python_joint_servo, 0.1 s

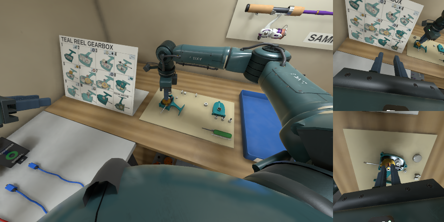R joints 84 36 -89 83 -95 86 -18, 529 -184 70, 1 0 -100, 91 -41 1, 13. L joints 27 54 -6 134 -112 76 13, 448 208 242, 67 -48 -57, -58 -81 0, 30. Torso joints 350. Base. Head -20 49. Camera 103 -27 475, 62 -23 -75, -35 -94 0
right.servo_j([1.467, 0.621, -1.561, 1.457, -1.653, 1.507, -0.314])
right.gripper.move(0.013)
left.servo_j([0.476, 0.944, -0.098, 2.345, -1.948, 1.330, 0.228])
left.gripper.move(0.030)
torso.move(0.350)
base.move(0.000, 0.000, 0.000)
head.move(-0.354, 0.848)

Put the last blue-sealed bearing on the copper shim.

right.servo_j([1.460, 0.614, -1.567, 1.452, -1.661, 1.503, -0.319])
right.gripper.move(0.009)
